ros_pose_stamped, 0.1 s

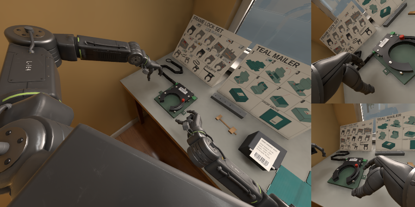R 379 6 898, 35 68 -65, 89 -46 -1, 41, tips 13 2 105, 13 76 105, 6 36 62, -8 34 56, -18 33 50. L 552 227 905, 0 1 -100, -85 52 0, 62, tips 12 -2 105, 19 -77 105, 5 -76 106, -8 -34 55, -18 -33 50. Base. Camera 117 29 1369, 49 22 -84, 40 -91 0
right_pose: {position: {x: 0.3789, y: 0.0060, z: 0.8981}, orientation: {x: -0.778, y: -0.467, z: -0.357, w: 0.223}}
right_gripper: {position: 0.0414}
right_thumb: {thumb_x: 0.0129, thumb_y: 0.0023, thumb_z: 0.1047}
right_index: {index_x: 0.0127, index_y: 0.0761, index_z: 0.1053}
right_middle: {middle_x: 0.0055, middle_y: 0.0364, middle_z: 0.0623}
right_ring: {ring_x: -0.0081, ring_y: 0.0342, ring_z: 0.0556}
right_little: {little_x: -0.0178, little_y: 0.0330, little_z: 0.0502}
left_pose: {position: {x: 0.5524, y: 0.2274, z: 0.9047}, orientation: {x: -0.489, y: 0.872, z: 0.002, w: 0.004}}
left_gripper: {position: 0.0619}
left_thumb: {thumb_x: 0.0121, thumb_y: -0.0018, thumb_z: 0.1048}
left_index: {index_x: 0.0195, index_y: -0.0765, index_z: 0.1052}
left_middle: {middle_x: 0.0051, middle_y: -0.0761, middle_z: 0.1055}
left_ring: {ring_x: -0.0080, ring_y: -0.0340, ring_z: 0.0550}
left_little: {little_x: -0.0180, little_y: -0.0329, little_z: 0.0500}
base: {forward: 0.0000, left: 0.0000, turn_left: 0.000}

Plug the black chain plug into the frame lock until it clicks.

finished: true
